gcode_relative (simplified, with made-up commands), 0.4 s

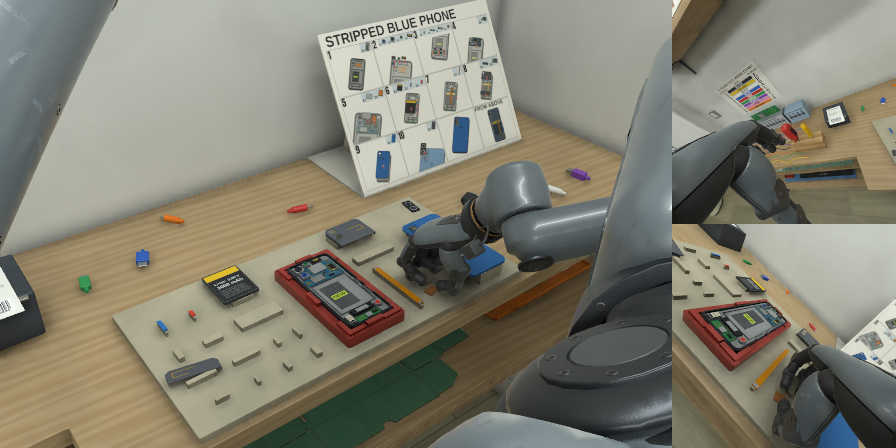R 348 -386 21, -1 -1 -100, 95 -30 0, 5, tips 17 31 107, 25 62 109, 6 44 75, -13 40 67. L 517 194 446, 0 0 -100, -100 0 0, 96, tips 17 13 122, 29 -106 123, 6 -107 125, -18 -107 121. Base. Camera 125 413 662, 36 -76 -55, -90 -43 1

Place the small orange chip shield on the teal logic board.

T1 G91 G1 X-0.1 Y-2.8 Z-6.2 A0.0 B0.0 C0.0 S4.6
